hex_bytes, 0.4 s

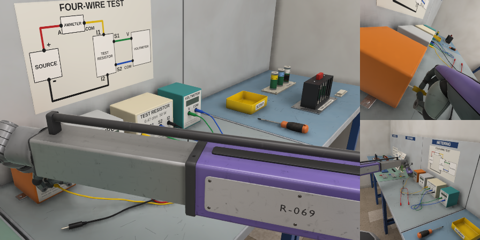R -316 481 690, -18 97 16, 68 0 74, 0, tips 16 37 105, 19 56 103, 7 33 78, -8 30 71, -17 31 63. Base. Camera 532, 0 40 92, 100 0 0

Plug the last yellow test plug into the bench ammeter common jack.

8297F980B800800800FFF800800800800800800800800800800800800800800800800800800
